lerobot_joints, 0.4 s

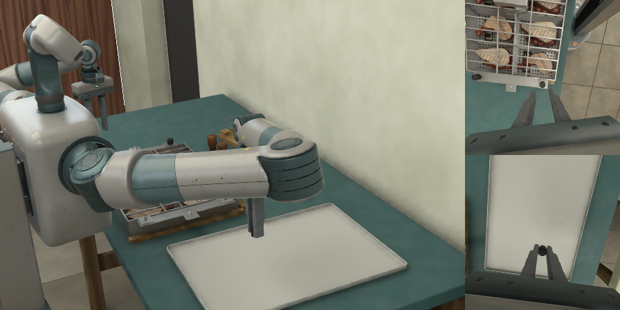R joints 114 59 -112 137 -82 81 82, 418 -282 132, -1 -1 -100, -13 -99 1, 21. L joints 117 100 -99 129 -82 106 -51, 330 531 169, -1 0 -100, -99 -14 1, 34. Torso joints 769. Base. Camera -307 -1420 929, 46 79 -40, 85 -53 -5
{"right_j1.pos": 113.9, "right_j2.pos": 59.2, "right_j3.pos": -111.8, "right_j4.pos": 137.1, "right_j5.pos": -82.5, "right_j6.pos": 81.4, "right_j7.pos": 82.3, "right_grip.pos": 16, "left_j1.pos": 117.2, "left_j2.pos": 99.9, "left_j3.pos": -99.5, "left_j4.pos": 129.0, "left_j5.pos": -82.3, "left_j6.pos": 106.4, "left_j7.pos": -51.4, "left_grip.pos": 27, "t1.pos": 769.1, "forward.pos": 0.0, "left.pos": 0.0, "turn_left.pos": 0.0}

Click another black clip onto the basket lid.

{"right_j1.pos": 111.4, "right_j2.pos": 37.0, "right_j3.pos": -107.8, "right_j4.pos": 136.9, "right_j5.pos": -81.5, "right_j6.pos": 74.7, "right_j7.pos": 103.4, "right_grip.pos": 0, "left_j1.pos": 117.2, "left_j2.pos": 100.0, "left_j3.pos": -99.3, "left_j4.pos": 129.1, "left_j5.pos": -82.2, "left_j6.pos": 106.5, "left_j7.pos": -51.5, "left_grip.pos": 27, "t1.pos": 768.4, "forward.pos": 0.0, "left.pos": 0.1, "turn_left.pos": 0.0}
